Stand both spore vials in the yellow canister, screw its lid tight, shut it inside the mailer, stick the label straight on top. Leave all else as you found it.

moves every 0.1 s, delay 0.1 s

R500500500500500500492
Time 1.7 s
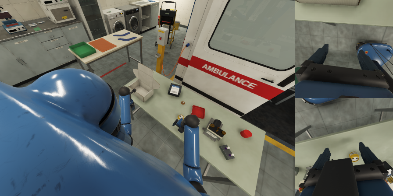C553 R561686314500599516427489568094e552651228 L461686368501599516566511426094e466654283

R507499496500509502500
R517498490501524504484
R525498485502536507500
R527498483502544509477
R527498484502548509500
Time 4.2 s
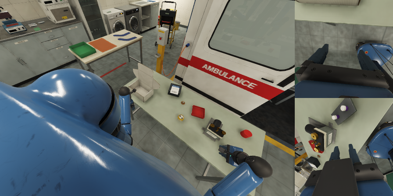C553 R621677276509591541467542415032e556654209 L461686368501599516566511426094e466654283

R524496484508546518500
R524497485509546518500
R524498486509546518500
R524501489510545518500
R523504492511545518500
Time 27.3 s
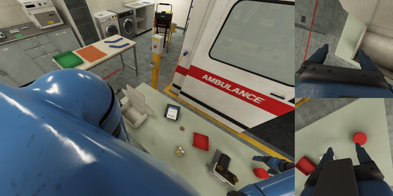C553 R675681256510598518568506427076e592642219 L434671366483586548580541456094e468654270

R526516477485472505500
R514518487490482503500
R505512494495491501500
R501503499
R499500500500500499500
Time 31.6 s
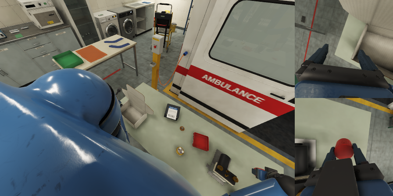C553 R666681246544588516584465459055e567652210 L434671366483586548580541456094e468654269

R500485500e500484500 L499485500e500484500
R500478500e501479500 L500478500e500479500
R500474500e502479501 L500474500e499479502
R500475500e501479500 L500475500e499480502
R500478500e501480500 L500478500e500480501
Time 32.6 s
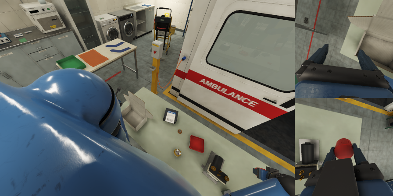C553 R666679246545588516584465459055e568653211 L434669366483586548580541456094e468655270

hold
hold
hold
hold
hold
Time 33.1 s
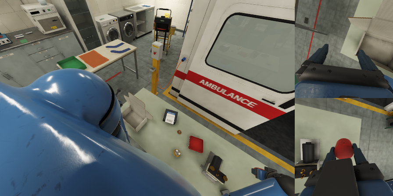C553 R666681246544588516584465459055e568652211 L434671366483586548580541456094e469654269

R500499499 B500501500
B499506500
B498512500
B497518500
B495524500
B494530501
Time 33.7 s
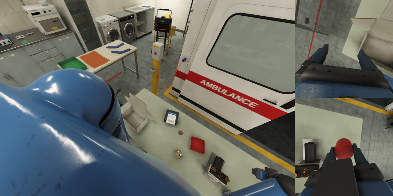C553 R665681246544588516584465459055e566652211 L434670366483586548580541456094e467654270

R498498501 B494535501
L498500500 B493539500
B492543500
B492546501
B492548501
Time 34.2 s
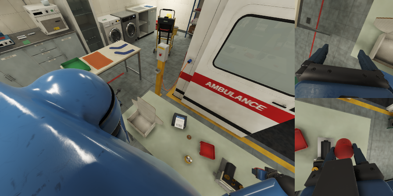C553 R666681246544588516584465459055e567652211 L434671366483586548580541456094e468654270

B491550500
B490551500
B490552501
B491551501
B491550501
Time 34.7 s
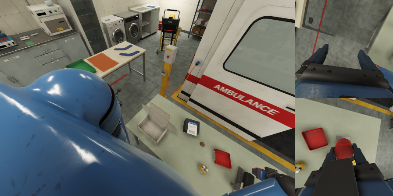C553 R666681246544588516584465459055e568652210 L434671366483586548580541456094e469654269

B491548500
B492546500
B493543500
B493539501
B494534501
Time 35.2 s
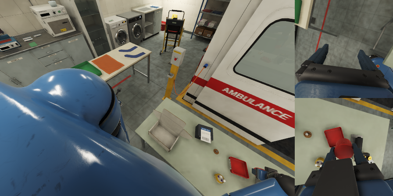C553 R666681246545588516584465459055e568652210 L434671366483586548580540456094e469654269

B495529500
B496524500
B496518500
B497512500
B499506500
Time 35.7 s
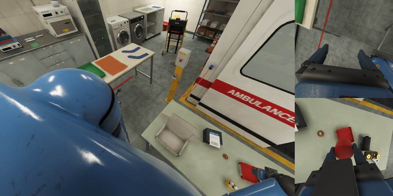C553 R666681246545588516584465459055e568652210 L434671365483586548580540455094e469654269

hold
hold
hold
hold
hold
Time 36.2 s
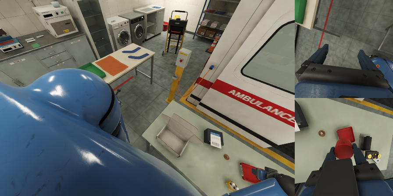C553 R666681246544588516584465459055e567652211 L434671366483586548580541456094e468654270

R497500499499498500500
R491508494492486501500
R485516489485473502500
R482520487481464504500
R480519486479458505500
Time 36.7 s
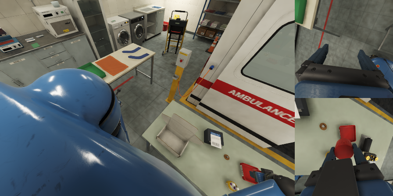C553 R662685243540591514591463482055e566653210 L434671366483586548580541456094e469654269

R480517486480455506500
R480516487482454507500
R480516487485453507500
R480515486487452508500
R480516485489451509500
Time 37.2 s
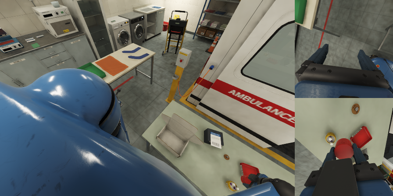C553 R651695236520598506571481568055e565653209 L434671366483586548580541456094e469654269

R480518486491452509500
R484519489494459508500
R489518493497469507500
R494512497498482504500
hold
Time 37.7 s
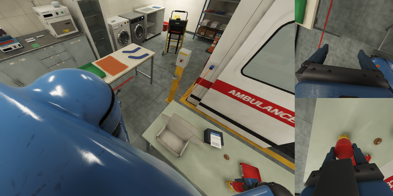C553 R642705229501600501501499600055e564653208 L434671366483586548580541456094e469654270

hold
hold
hold
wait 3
R506505499
R511511499
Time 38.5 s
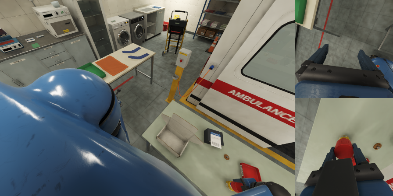C553 R641706229501600500495500600055e564653208 L434671366483586548580541456094e469654270

R509516500
R506519500
R503517499
R500513499
R499510500
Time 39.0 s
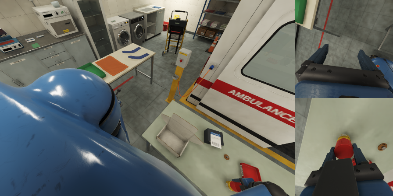C553 R645714229500600500495500600055e568652209 L434671366483586548580541456094e468654270

R500509500
hold
hold
hold
R500504500500500501500
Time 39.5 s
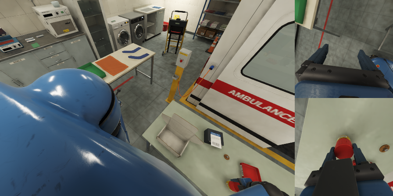C553 R646717229501600500495500600055e569652209 L434671366483586548580540456094e470654270

hold
R500505500500503500500
R502506500500522500500
R503508501500545501500
R503508501500557501500
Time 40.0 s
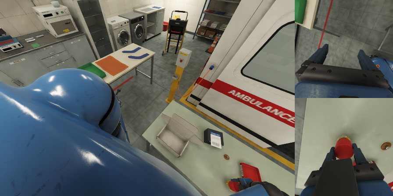C553 R646717229501600500510500600055e569652209 L435671366483586548580540456094e470654270

R503509501500559500500
R501509500501559500500
R501509500501559500500
R501509500501559500500
R501509500501559500500
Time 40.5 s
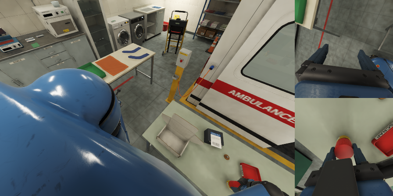C553 R647717229500600499593500537055e570652209 L435671366483586548580540456094e470654270

R501509500501559500500
R501509500501559499500
R501509499501560499500
R501509499501559499500
R502509499500559499500
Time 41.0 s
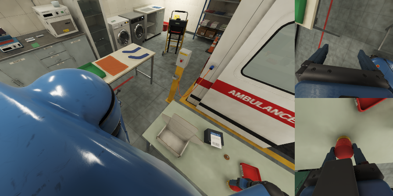C553 R647717229500600500573500432055e571652209 L435671366483586548580540456094e470654270

R501509499500559500500
R501508499500559500500
R501509499500560500500
R501509499500559500500
R501509498500559500500
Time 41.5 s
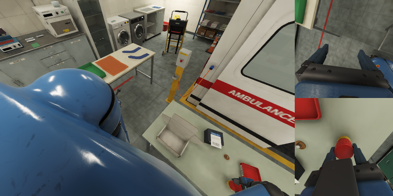C553 R647718229500600500470500405055e570652209 L435671366483586548580540456094e470654270

R501509498500560500500
R501509498500559500500
R501509498500559500500
R501509498500559500500
R500509498499560500500
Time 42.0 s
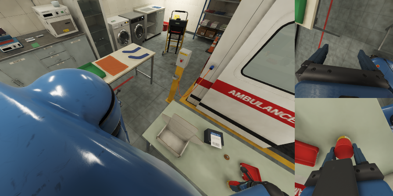C553 R647718229500600500401500485055e571652209 L435671366483586548580540456094e470654269

R500508498499559500500
R500506498500559500500
R500503498500557500511
R500502498499537500500
hold
